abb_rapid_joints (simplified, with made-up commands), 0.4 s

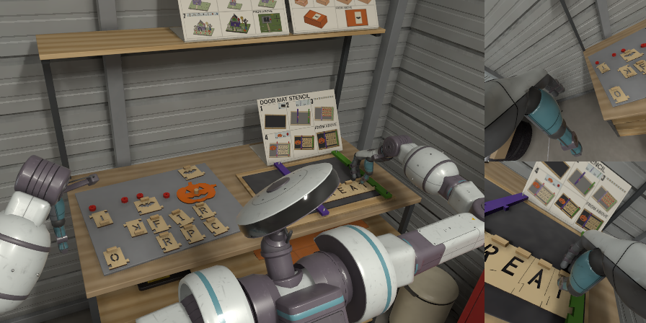R joints 111 96 -73 93 95 -53 -1, 650 -718 44, 4 5 -100, 100 -3 3, 22, tips 22 37 153, 30 79 154, 6 80 154. L joints 29 85 60 130 90 -110 46, 455 476 303, 0 1 -100, -97 -26 0, 119, tips 21 14 152, 30 -130 154, 6 -130 154. Torso joints 282. Base. Camera -449 439 1021, 75 -40 -53, -44 -90 6
T_ROB_R: MoveAbsJ [111.1,95.9,-73.0,93.1,95.1,-53.2,-1.1], v10, fine, tool0;
T_ROB_R: g_MoveTo 22.2;
T_ROB_R: Set_thumb [21.6,36.9,152.6];
T_ROB_R: Set_index [30.1,79.3,154.3];
T_ROB_R: Set_middle [5.8,79.6,154.5];
T_ROB_L: MoveAbsJ [28.7,85.0,60.0,129.7,89.9,-110.4,46.1], v10, fine, tool0;
T_ROB_L: g_MoveTo 119.0;
T_ROB_L: Set_thumb [21.4,13.5,151.9];
T_ROB_L: Set_index [29.9,-129.6,153.6];
T_ROB_L: Set_middle [5.8,-130.1,154.5];
Set_torso [282.1];
Set_base [0.0,0.0,0.0];

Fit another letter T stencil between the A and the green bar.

T_ROB_R: MoveAbsJ [111.3,95.9,-72.5,93.1,95.1,-53.7,-1.0], v10, fine, tool0;
T_ROB_R: g_MoveTo 24.5;
T_ROB_R: Set_thumb [21.6,33.8,153.9];
T_ROB_R: Set_index [29.6,78.1,154.9];
T_ROB_R: Set_middle [5.7,78.6,154.8];
Set_base [0.0,0.1,0.0];
